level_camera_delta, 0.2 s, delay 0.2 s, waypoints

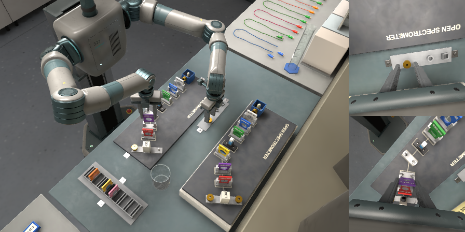R -120 1135 787, -1 100 0, 100 1 -6, 50. L 180 1206 830, 0 100 0, 62 0 78, 44. Base. Camera 1243, 0 82 57, 100 0 0

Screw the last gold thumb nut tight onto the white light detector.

R500508501499501499496 L500522501 B501501500
